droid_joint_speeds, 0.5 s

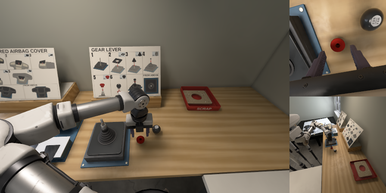R joints -81 105 90 133 78 80 -62, 580 85 69, -1 -1 -100, 20 -98 1, 58. Torso joints 614. Base. Camera 255 13 576, 76 12 -63, 15 -99 0

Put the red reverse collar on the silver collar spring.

[0.03, -0.05, 0.12, 0.01, 0.12, -0.06, -0.03, 0.48, 0.000, 0.000, 0.000, 0.000]
